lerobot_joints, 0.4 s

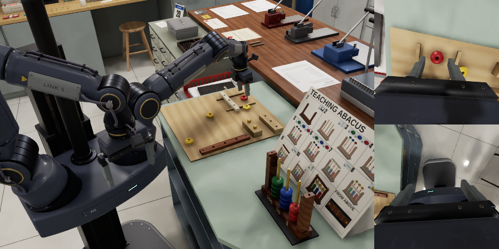R joints -56 22 -10 107 -11 67 52, 308 16 1040, 0 0 -100, 0 -100 0, 110. L joints 89 56 -36 45 43 61 -41, -54 820 797, 3 13 -99, 97 -22 0, 52. Torso joints 505. Base. Camera 927 -244 1613, -67 48 -57, 63 77 -9
{"right_j1.pos": -55.8, "right_j2.pos": 21.8, "right_j3.pos": -9.8, "right_j4.pos": 106.8, "right_j5.pos": -11.0, "right_j6.pos": 66.7, "right_j7.pos": 51.9, "right_grip.pos": 100, "left_j1.pos": 89.1, "left_j2.pos": 55.6, "left_j3.pos": -35.8, "left_j4.pos": 45.2, "left_j5.pos": 43.3, "left_j6.pos": 61.2, "left_j7.pos": -41.3, "left_grip.pos": 47, "t1.pos": 505.1, "forward.pos": 0.0, "left.pos": 0.0, "turn_left.pos": 0.0}

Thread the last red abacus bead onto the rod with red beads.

{"right_j1.pos": -55.7, "right_j2.pos": 21.8, "right_j3.pos": -9.8, "right_j4.pos": 106.8, "right_j5.pos": -11.0, "right_j6.pos": 66.7, "right_j7.pos": 51.9, "right_grip.pos": 100, "left_j1.pos": 89.1, "left_j2.pos": 59.2, "left_j3.pos": -36.9, "left_j4.pos": 44.4, "left_j5.pos": 46.4, "left_j6.pos": 59.1, "left_j7.pos": -42.4, "left_grip.pos": 11, "t1.pos": 505.0, "forward.pos": 0.0, "left.pos": 0.0, "turn_left.pos": 0.0}
